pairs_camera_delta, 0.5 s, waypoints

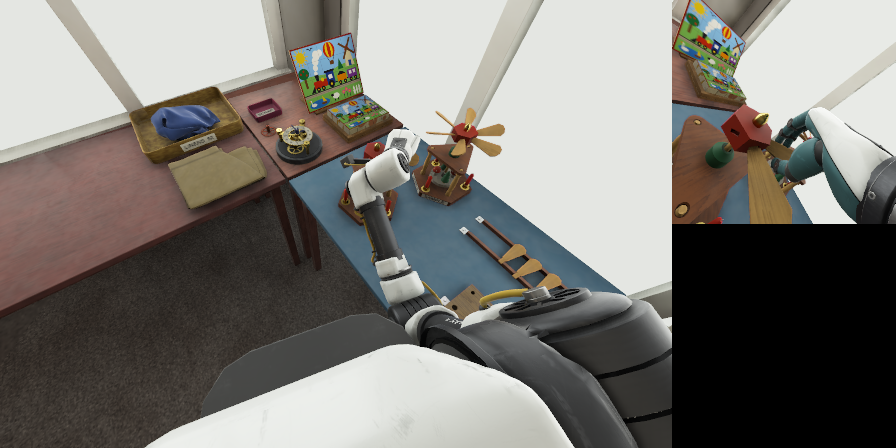R 173 -191 722, 30 12 95, 20 -98 6, 21, tips 15 26 125, 24 62 126, 7 64 125, -10 43 56, -22 42 51. Base. Camera 732, 0 -55 -83

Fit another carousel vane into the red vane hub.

position x=+0 y=+0 z=+0 rotation rx=-0.1 ry=+0.2 rz=+0.2 grip=+21 thumb thumb_x=+0 thumb_y=-8 thumb_z=+0 index index_x=+0 index_y=+13 index_z=+0 middle middle_x=+0 middle_y=+11 middle_z=+0 ring ring_x=+0 ring_y=-2 ring_z=+6 little little_x=+1 little_y=-3 little_z=+4 | base forward=+0 left=+0 turn_left=+0.0
